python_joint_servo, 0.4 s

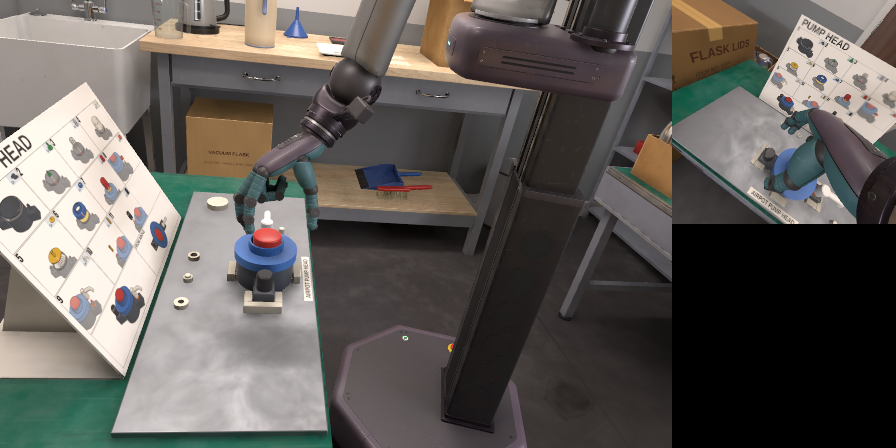R joints -65 67 -17 112 -10 -38 51, 355 368 152, -12 25 -96, 88 47 1, 80, tips 15 -1 124, 24 94 125, 6 94 126, -10 40 66, -21 39 59. Torso joints 882. Camera 198 975 512, 11 -87 -49, -97 -19 12
arm.servo_j([-1.128, 1.170, -0.305, 1.955, -0.171, -0.670, 0.888])
arm.gripper.move(0.080)
arm.move_thumb(0.015, -0.001, 0.124)
arm.move_index(0.024, 0.094, 0.125)
arm.move_middle(0.006, 0.094, 0.126)
arm.move_ring(-0.010, 0.040, 0.066)
arm.move_little(-0.021, 0.039, 0.059)
torso.move(0.882)

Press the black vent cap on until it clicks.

arm.servo_j([-0.955, 1.136, -0.192, 2.111, -0.200, -0.971, 1.032])
arm.move_thumb(0.015, -0.001, 0.125)
arm.move_middle(0.006, 0.095, 0.126)
